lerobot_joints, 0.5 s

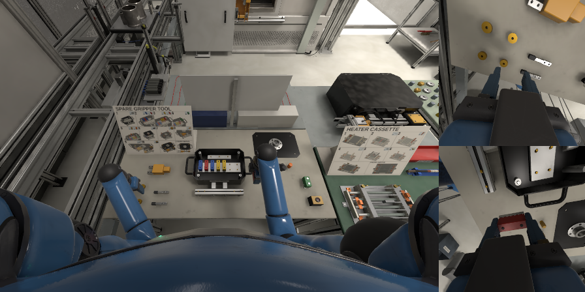R joints -7 -3 112 0 -109 -83, 407 -178 139, 0 -1 -100, 100 0 0, 55. L joints 35 -6 110 0 -104 -25, 337 399 112, 0 0 -100, 17 -98 0, 48. Torso joints 845. Base. Head 0 58. Camera 100 0 906, 53 0 -85, 0 -100 0
{"right_j1.pos": -6.9, "right_j2.pos": -3.2, "right_j3.pos": 112.0, "right_j4.pos": -0.4, "right_j5.pos": -109.0, "right_j6.pos": -83.4, "right_grip.pos": 58, "left_j1.pos": 35.4, "left_j2.pos": -6.1, "left_j3.pos": 110.1, "left_j4.pos": -0.2, "left_j5.pos": -104.0, "left_j6.pos": -25.4, "left_grip.pos": 51, "t1.pos": 845.0, "forward.pos": 0.0, "left.pos": 0.0, "turn_left.pos": 0.0, "pan.pos": -0.1, "tilt.pos": 58.0}

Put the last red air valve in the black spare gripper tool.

{"right_j1.pos": -18.8, "right_j2.pos": 12.1, "right_j3.pos": 90.2, "right_j4.pos": 0.0, "right_j5.pos": -102.4, "right_j6.pos": -71.4, "right_grip.pos": 45, "left_j1.pos": 35.4, "left_j2.pos": -6.1, "left_j3.pos": 110.2, "left_j4.pos": -0.2, "left_j5.pos": -104.1, "left_j6.pos": -25.4, "left_grip.pos": 51, "t1.pos": 845.0, "forward.pos": 0.0, "left.pos": 0.2, "turn_left.pos": 0.0, "pan.pos": 0.0, "tilt.pos": 58.1}
